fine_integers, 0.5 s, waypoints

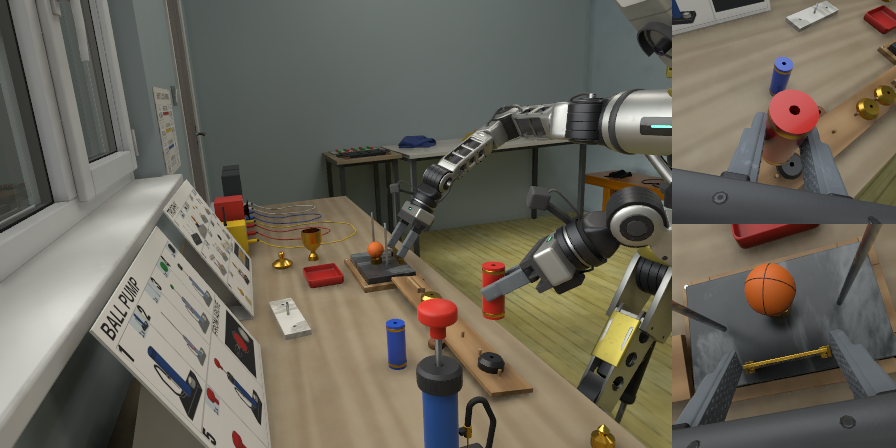R 384 -511 63, 56 -11 -82, -21 -98 -1, 78. L 526 33 169, 45 -69 -58, -84 -54 0, 29. Base. Camera 994 579 463, -37 -90 -25, -91 40 -8
38424,-51081,6253,29260,-3178,9293,7772,52612,3253,16863,21575,-11742,11205,2862,0,0,0

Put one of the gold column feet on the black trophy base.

37927,-46841,11378,29218,-3163,9350,7772,52608,3256,16876,21572,-11741,11209,1895,0,0,0
